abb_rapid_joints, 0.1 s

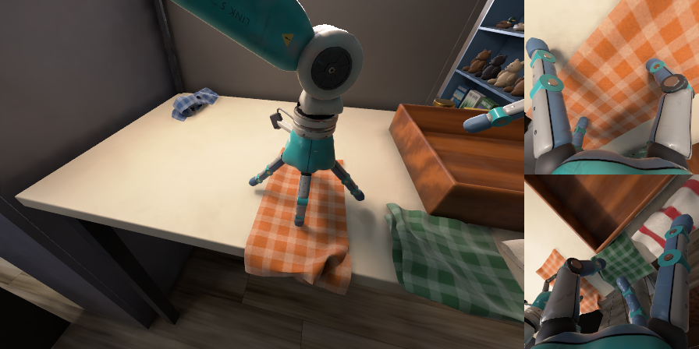R joints 101 68 -108 130 74 -59 -92, 401 -237 172, 28 0 -96, -96 2 -28, 26, tips 0 -20 123, 90 0 114, 0 20 123, -96 0 109. L joints 85 16 -102 76 -89 60 79, 436 16 12, 0 0 -100, 100 3 0, 113, tips 0 64 123, 92 0 112, 0 -63 123, -96 0 109. Torso joints 527. Base. Head 14 40. Camera 159 21 281, 74 19 -65, 25 -97 0
T_ROB_R: MoveAbsJ [101.1,67.7,-108.2,130.5,74.2,-59.0,-92.1], vmax, fine, tool0;
T_ROB_R: g_MoveTo 26.2;
T_ROB_R: Set_thumb [0.0,-19.7,122.9];
T_ROB_R: Set_index [89.9,0.0,113.9];
T_ROB_R: Set_middle [0.0,20.0,123.0];
T_ROB_R: Set_ring [-95.9,0.0,108.9];
T_ROB_L: MoveAbsJ [84.6,16.2,-101.6,76.4,-88.9,60.4,78.6], vmax, fine, tool0;
T_ROB_L: g_MoveTo 113.1;
T_ROB_L: Set_thumb [0.0,63.7,123.2];
T_ROB_L: Set_index [92.0,0.0,112.2];
T_ROB_L: Set_middle [0.0,-62.8,123.2];
T_ROB_L: Set_ring [-95.9,0.0,108.8];
Set_torso [527.5];
Set_base [0.0,0.0,0.0];
Set_head [14.2,40.1];

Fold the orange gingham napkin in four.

T_ROB_R: g_MoveTo 26.1;
T_ROB_R: Set_thumb [0.0,-19.5,122.9];
T_ROB_R: Set_index [93.3,0.0,110.7];
T_ROB_R: Set_middle [0.0,20.1,123.0];
T_ROB_R: Set_ring [-95.6,0.0,109.2];
T_ROB_L: MoveAbsJ [84.7,16.4,-102.0,78.4,-89.5,60.1,80.4], vmax, fine, tool0;
T_ROB_L: g_MoveTo 111.6;
T_ROB_L: Set_thumb [0.0,62.1,123.7];
T_ROB_L: Set_index [95.2,0.0,109.1];
T_ROB_L: Set_middle [0.0,-62.9,123.0];
T_ROB_L: Set_ring [-95.6,0.0,109.2];
